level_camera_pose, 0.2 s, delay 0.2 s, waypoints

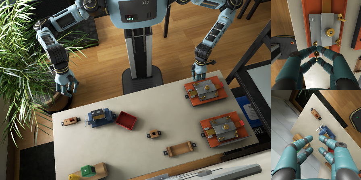R -385 808 395, -9 94 -32, 49 32 81, 14, tips 19 -15 131, 19 15 131, -19 15 131, -19 -15 131. L 312 1024 566, 5 98 -19, 18 -20 -96, 0, tips 19 8 130, 19 -5 130, -19 -5 130, -19 10 130. Base. Camera 1138, -6 90 44, 100 7 0
R404702349491594468549532581014t500500500i500500500m500500500r500500500 L578756391505598481518480404000t500500500i500500500m500500500r500500500 B500500500

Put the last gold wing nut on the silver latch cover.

Ri500501500 L602763395503600494522493403000t500492496i500514493m500512494r500487494
